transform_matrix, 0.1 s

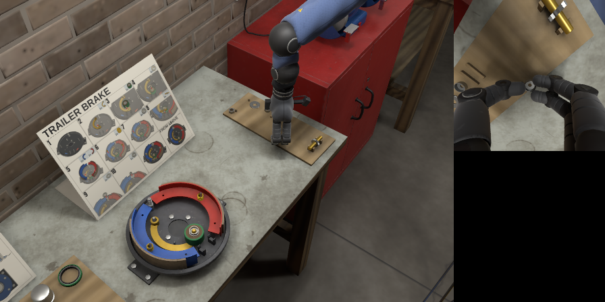R 690 -409 31, 1 1 -100, -33 94 0, 9, tips 0 -18 158, 15 14 160, -15 13 161. Base. Camera 519 645 1140, 21 -63 -74, -95 -30 -1
matrix: -0.944 -0.331 0.008 0.690 -0.331 0.944 0.007 -0.409 -0.009 0.004 -1.000 0.031; gripper: 0.009; thumb: 0.000 -0.018 0.158; index: 0.015 0.014 0.160; middle: -0.015 0.013 0.161
base: 0.000 0.000 0.000

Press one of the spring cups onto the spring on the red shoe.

matrix: -0.932 -0.363 -0.001 0.709 -0.363 0.932 0.014 -0.367 -0.004 0.014 -1.000 0.054; gripper: 0.000; thumb: 0.000 -0.010 0.155; index: 0.015 0.007 0.157; middle: -0.015 0.007 0.157
base: 0.000 0.000 0.001
